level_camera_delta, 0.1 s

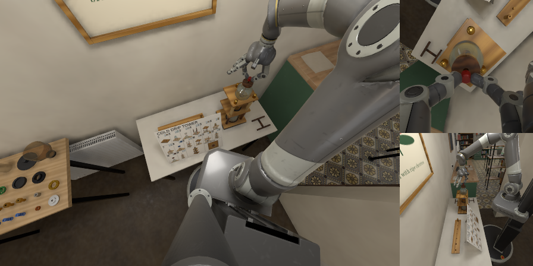R 258 533 518, 0 100 1, -84 0 54, 12, tips 0 -19 175, 30 106 172, 0 16 178, -30 101 174. Base. Head 17 69. Camera 996, 0 93 36, 100 0 0

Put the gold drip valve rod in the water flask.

R500505500500500500488t500511496i500503498m500483493r500500500 B500500500 E499500
